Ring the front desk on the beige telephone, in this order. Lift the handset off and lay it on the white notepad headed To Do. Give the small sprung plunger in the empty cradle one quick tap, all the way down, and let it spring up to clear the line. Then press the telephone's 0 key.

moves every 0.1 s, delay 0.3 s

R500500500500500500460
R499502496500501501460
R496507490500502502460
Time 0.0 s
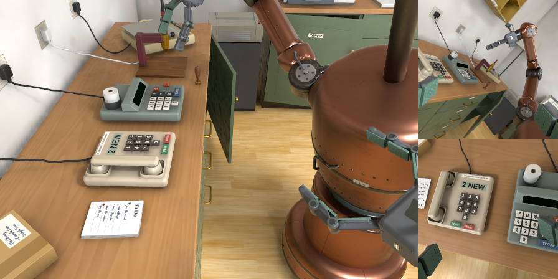C539 R471593481461590481460502592138e542575555 L553590347452507588578457546138e626659309

R492514480499504505460
R487522469499506507460
R484527461498507509460
R482531455498508509465 L501499500
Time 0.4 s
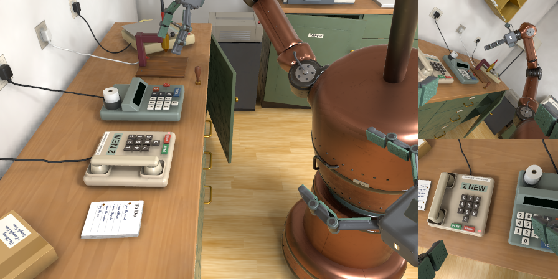C539 R470595478458589482462501592117e541575554 L552590347452507588578457546138e626659309

R481533454498508509500
R481533454498508509500
R480532455498508510500
R481532455497508510500
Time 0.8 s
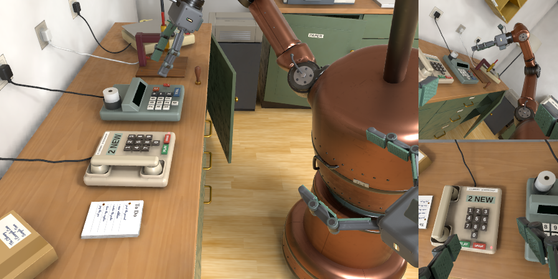C539 R463606463447584486471498596081e535573548 L553590347452507588578457546138e626659309

R481533454497508510500e493470450
R481535454497508511500e485479446
R481536454498508511500e478488442
R481537454497509512500e474496439
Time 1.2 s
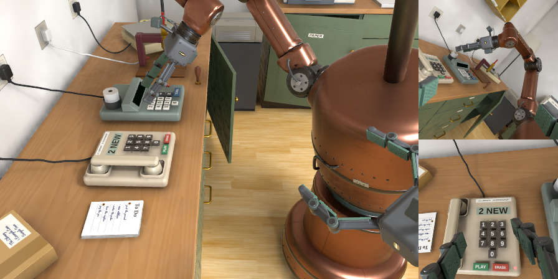C539 R456618446437577491483497598073e532562532 L553590348452507588578457546138e626659309

R482535456497509512500e475501437
R484533459497509512500e473509441
R486528466497508510500e471519453
R490522475498506507500e472524469
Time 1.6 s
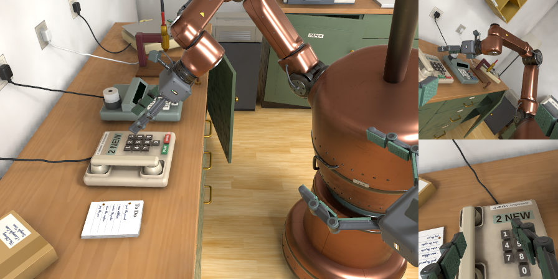C539 R449632430426567498495497600073e523559509 L553590347452507588578457546138e626659309

R493514485498503505500e479522484
R496506493e489513494
R499501498e496505500
Re499501501
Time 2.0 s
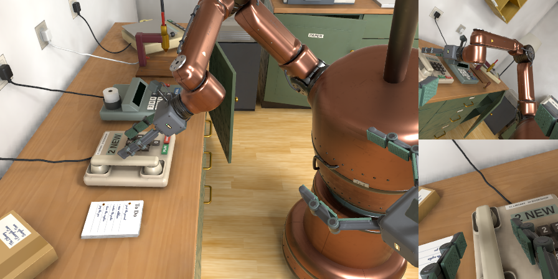C539 R445641420420560503504499600073e514566495 L552590347452507588578457546138e626659309

R501499500500500500500
hold
R499504500
R496511500e492510500
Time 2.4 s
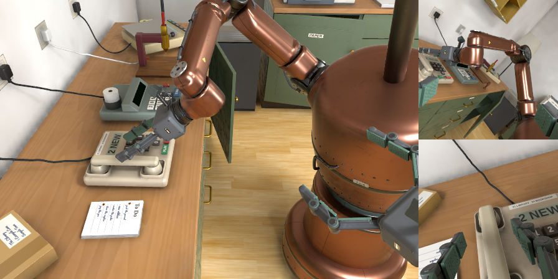C539 R445641419419559503503500600073e513567495 L553590347452507588578457546138e626659309

R492520501e486518500
R488528501e481526501
R488530502e482526501
R489526501e484525501
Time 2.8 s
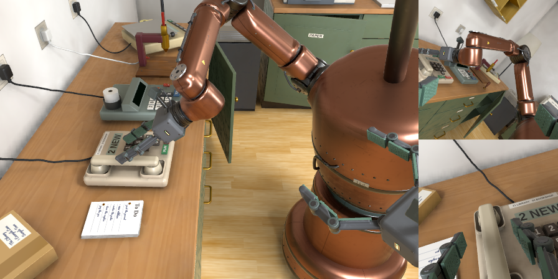C539 R443644419419559503504500600073e511570495 L553590347452507588578457546138e626659309

R492519501e489518501
R496510500e494510501
Re497505501
hold
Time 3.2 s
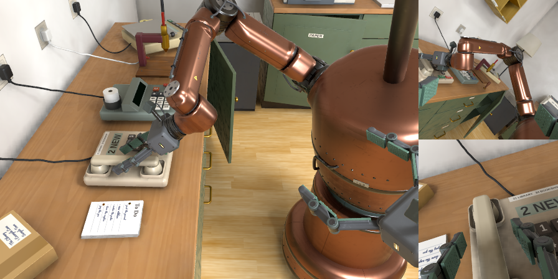C539 R439654419419559503504500600073e505579495 L553590347452507588578457546138e626659309

R500499501500500500460
R500500501500500500460
R500500500500500500460
R501499500500500500463
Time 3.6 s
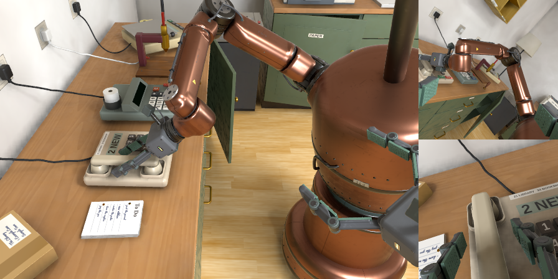C539 R439655419419559503504500600071e504580495 L553590347452507588578457546138e626659309

hold
hold
hold
hold
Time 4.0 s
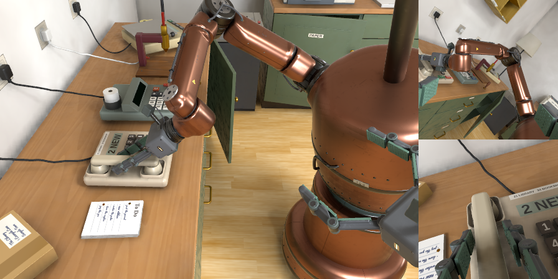C539 R439655419419559503504500600039e504580495 L553590347452507588578457546138e626659309

hold
R500500500500500500495
hold
hold
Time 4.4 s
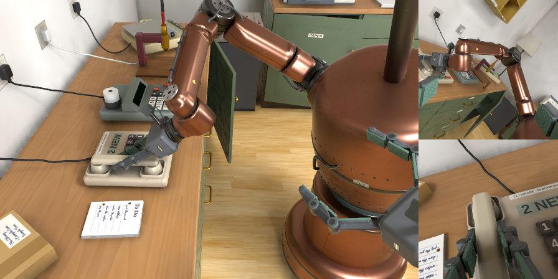C539 R439655419419559503504500600032e504580495 L553590347452507588578457546138e626659309

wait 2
R500492500
R500483500500498500500
R500472496500493500500
R501468490500487500500
R500473477500483500500
R499481463500480500500
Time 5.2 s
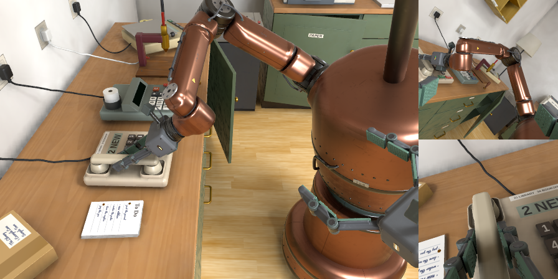C539 R439652419419559502502500600031e505579498 L552590347452507588578457546138e626659309

R497490449499480501500
R497497442499480501500
R498503440499480501500e495506475
R498509443500480500500e493511477
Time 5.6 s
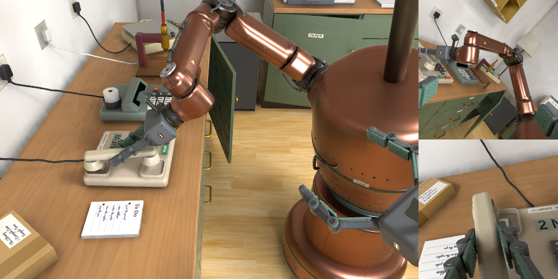C539 R438644410421559485481499598031e506577500 L553590347452507588578457546138e626659309

R499515455499480500500
R499520468499480500500
R500528482499482500500
R500533490499484500500
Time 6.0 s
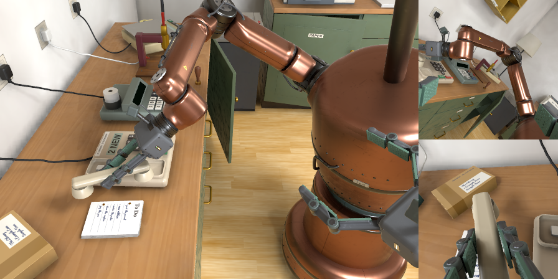C539 R437645388427559466458499591031e504580491 L553590347452507588578457546138e626659309

R500533496500490500500
R501525499500495500500
R502513499
R502505500
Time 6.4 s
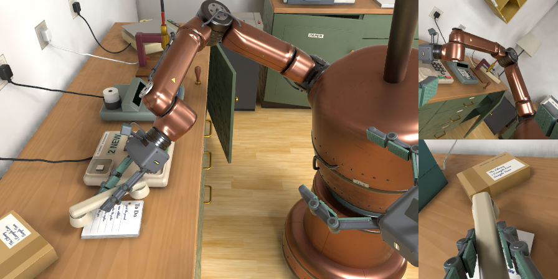C539 R437656381436559451439500579031e501585492 L553590347452507588578457546138e626659309

hold
hold
hold
hold
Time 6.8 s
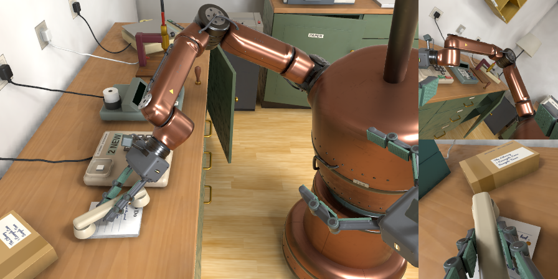C539 R437661381437559449437500578031e501586491 L553590347452507588578457546138e626659309

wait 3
R500498500
hold
hold
R501498501
hold
R501500501
R501502500
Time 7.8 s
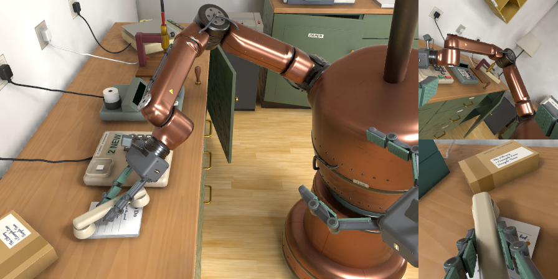C539 R437661381437559449437500578031e501586491 L553590347452507588578457546138e626659309

R501505500
R500505500
R500505501
R500505501
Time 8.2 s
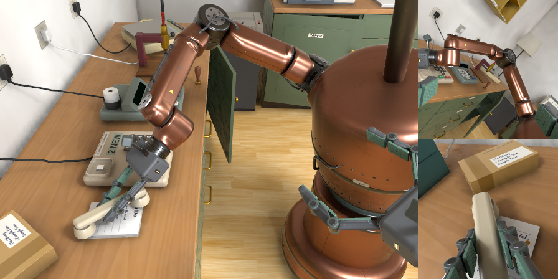C539 R437661381437559449437500578031e501587491 L553590347452507588578457546138e626659309

R501505501
R501507501
R501499500
hold
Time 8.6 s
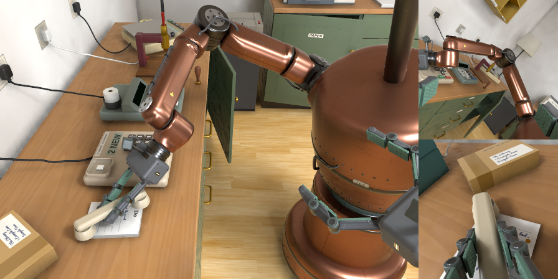C539 R437663381437558449437500578031e500587491 L553590347452507588578457546138e626659309

hold
R500499501
hold
hold
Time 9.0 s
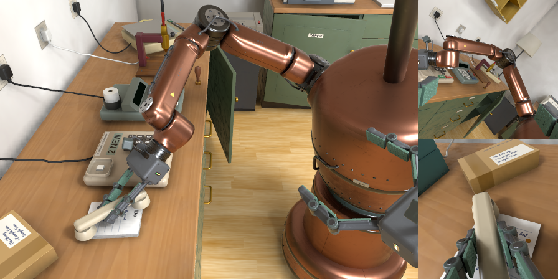C539 R437663381437558449438500578031e500587490 L552590347452507588578457546138e626659309

R500499501500500500523
hold
hold
R501500500
hold
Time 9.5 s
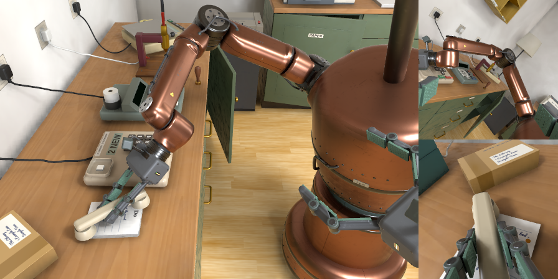C539 R437663381437558449437500578034e500587491 L553590347452507588578457546138e626659309

hold
hold
hold
R501491501
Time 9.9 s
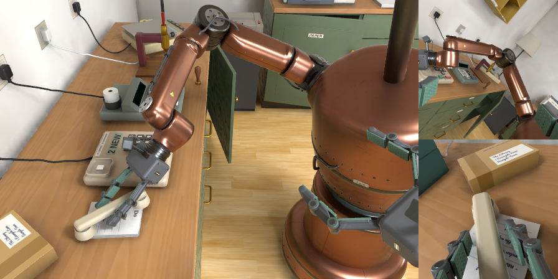C539 R437663381437559449437500578055e500587491 L553590347452507588578457546138e626659309

R502481502500500500460
R502467505500501500460
R500460509500502500460
R494457519500505500460
R486459531500507500460
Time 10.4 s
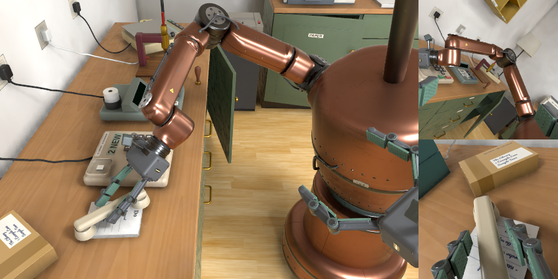C539 R438657382437559450438500578051e501585493 L553590347452507588578457546138e626659309

R481470544500508500465e504499535
R478483553500508500500e503505540
R478497557500508500500e503509542
R479505557500508500500e504510540
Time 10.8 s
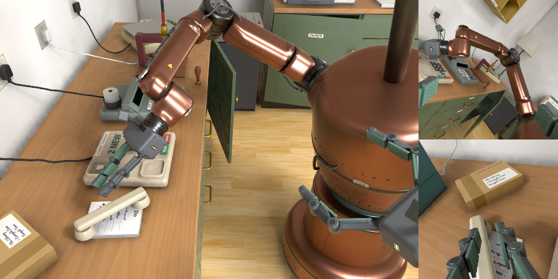C539 R434643391433559454444500583018e504582502 L553590347452507588578457546138e626659309

R482516552500509500500
R485523544500509500500
R489526530500507500500
R493521518500505500500
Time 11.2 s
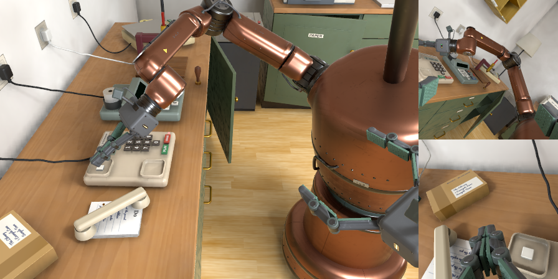C539 R426644412429559461452500588000e505585516 L553590347452507588578457546138e626659309

R498512508
hold
hold
R500500500
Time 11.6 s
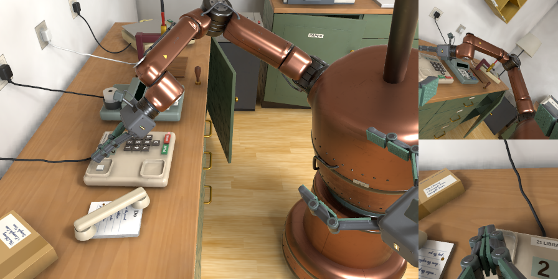C539 R423652420426559466458501591000e505587519 L553590347452507588578457546138e626659309

hold
hold
R501502500
R501505500
R501510500
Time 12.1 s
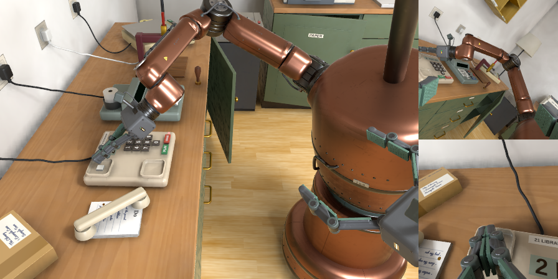C539 R423652420426559466459500591000e505587519 L553590347452507588578457546138e626659309

R500512500
R500513500
R500512500
R501509500
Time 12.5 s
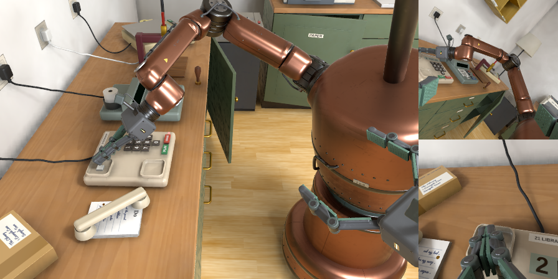C539 R423655420426559466459500591000e504587518 L553590347452507588578457546138e626659309

hold
R501498501
R501490501
R503477502501501499500
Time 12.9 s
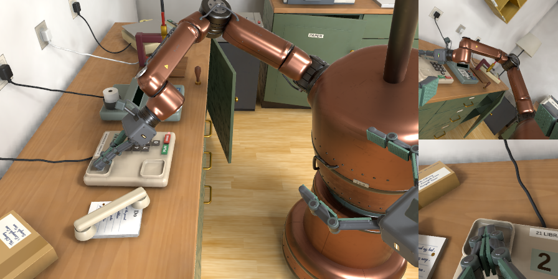C539 R423658420426558466459500591000e504588517 L553590347452507588578457546138e626659309

R507466505500502499500
R520466514500504499500
R534475525501505499500
R545486533501506499500
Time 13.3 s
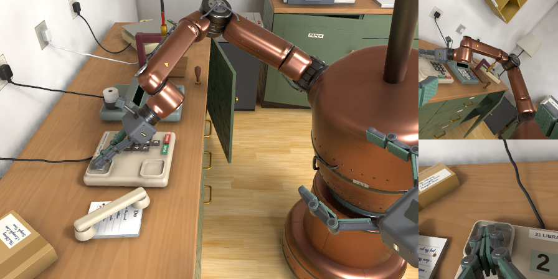C539 R423653421426559467459500591000e505587519 L552590347452507588578457546138e626659309

R550494536501506498500
R551501537500506498500
R550504537501505498500
R547510534501505499500
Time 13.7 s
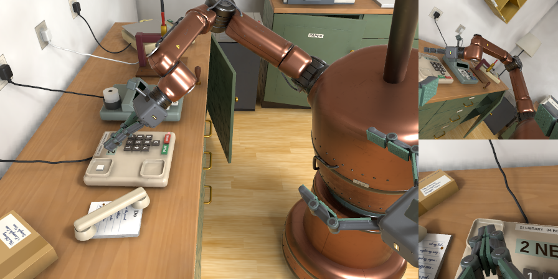C539 R436645430425560472465500594000e509589532 L553590347452507588578457546138e626659309

R542514530501505499500
R531518522501505499500
R520516515501504498500
R510511508
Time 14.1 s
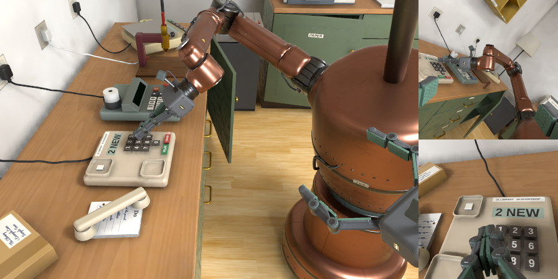C539 R453647442425561476470500595000e514597545 L553590347452507588578457546138e626659309

hold
hold
hold
hold
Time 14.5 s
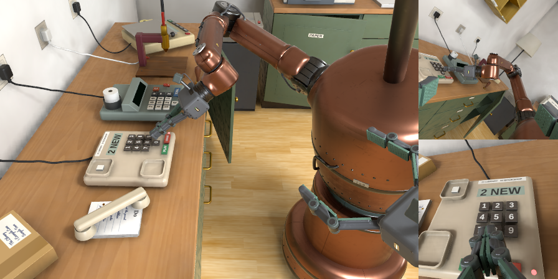C539 R460652447425563480474500597000e514599547 L553590347452507588578457546138e626659309

R500502500
R500505500
R501508500
R501510500
R501510500
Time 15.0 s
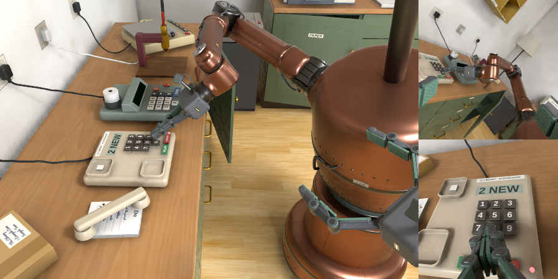C539 R460653447425563480474500597000e514599547 L553590347452507588578457546138e626659309

R500509500
R500506500
hold
R500497500500500500500
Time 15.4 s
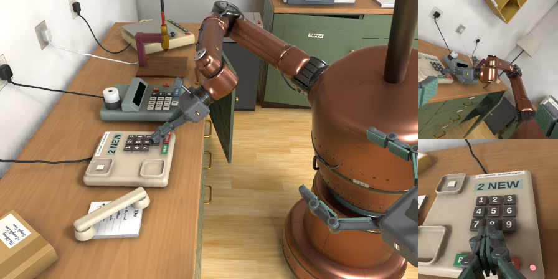C539 R461656447425563480474500597000e514599546 L553590347452507588578457546138e626659309

R500491500500500500540
R500483500500500500540
R501478500500500500540
R502474501500500500540
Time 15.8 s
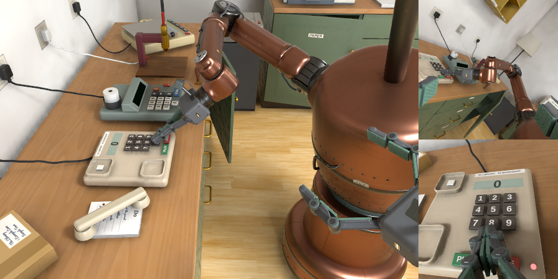C539 R460657447425563480474500597000e514599546 L553590347452507588578457546138e626659309

R503470501500500500540
R505468502500500500540
R506468502500500500540
R506472502500500500534
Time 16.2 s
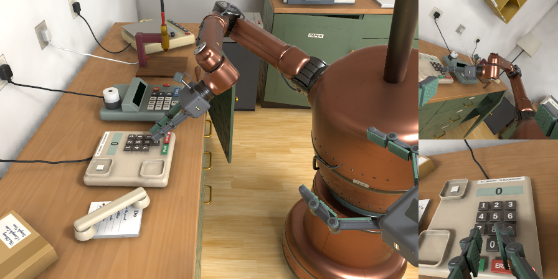C539 R461649447425563480474500597033e515600548 L553590347452507588578457546138e626659309

R505476501
R504483501
R503488501
R502494501
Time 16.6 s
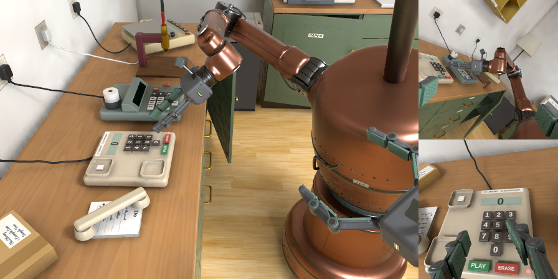C539 R463638448425563480474500597069e515600548 L553590347452507588578457546138e626659309

hold
hold
hold
hold
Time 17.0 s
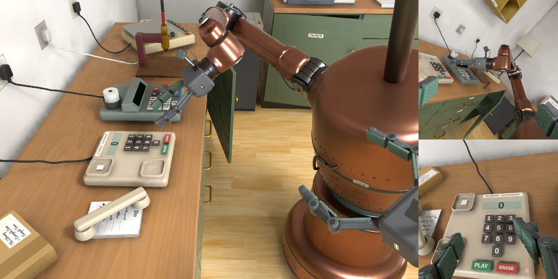C539 R464634448425563480474500597080e515600548 L553590347452507588578457546138e626659309

hold
hold
hold
hold
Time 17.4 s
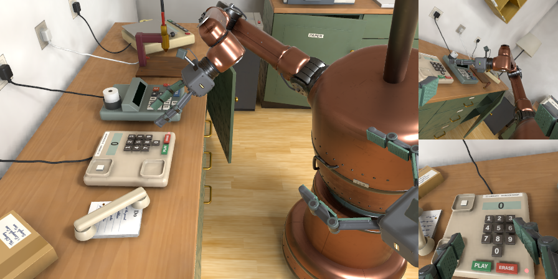C539 R464634448425563480474500597080e515600548 L553590347452507588578457546138e626659309

hold
hold
hold
hold
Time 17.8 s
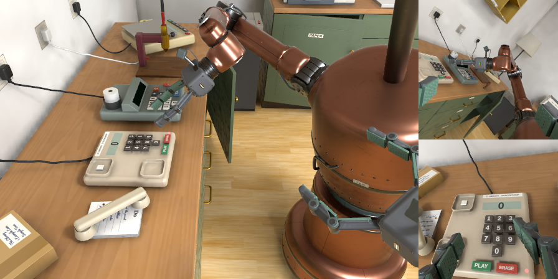C539 R464634448425563480474500597080e515600548 L553590347452507588578457546138e626659309

done
